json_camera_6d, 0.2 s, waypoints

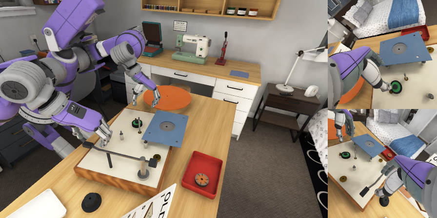R -216 81 504, -15 71 69, 99 9 12, 55, tips 15 14 124, 21 84 125, 4 83 125, -12 83 122. L -80 -22 726, -16 88 44, -98 -7 -21, 63, tips 16 -4 124, 21 -79 125, 4 -84 125, -12 -86 122. Base. Camera 1423, 3 -83 -56
{"right": {"position": [-0.216, 0.081, 0.504], "rotation": [-0.019, -0.702, 0.712, 0.989, 0.094, 0.118], "gripper": 0.055, "thumb": [0.015, 0.014, 0.124], "index": [0.021, 0.084, 0.125], "middle": [0.004, 0.083, 0.125], "ring": [-0.012, 0.083, 0.122]}, "left": {"position": [-0.080, -0.022, 0.726], "rotation": [0.153, 0.466, -0.872, -0.976, -0.068, -0.208], "gripper": 0.063, "thumb": [0.016, -0.004, 0.124], "index": [0.021, -0.079, 0.125], "middle": [0.004, -0.084, 0.125], "ring": [-0.012, -0.086, 0.122]}, "base": [0.000, 0.000, 0.000]}

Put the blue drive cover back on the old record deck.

{"right": {"position": [-0.184, 0.077, 0.513], "rotation": [0.249, -0.722, 0.646, 0.956, 0.290, -0.043], "gripper": 0.036, "thumb": [0.015, 0.021, 0.124], "index": [0.021, 0.072, 0.125], "middle": [0.004, 0.072, 0.125], "ring": [-0.012, 0.072, 0.122]}, "left": {"position": [-0.060, -0.027, 0.726], "rotation": [0.330, 0.405, -0.853, -0.922, -0.054, -0.383], "gripper": 0.045, "thumb": [0.015, -0.014, 0.124], "index": [0.021, -0.072, 0.125], "middle": [0.004, -0.072, 0.125], "ring": [-0.012, -0.074, 0.122]}, "base": [0.000, 0.000, 0.000]}
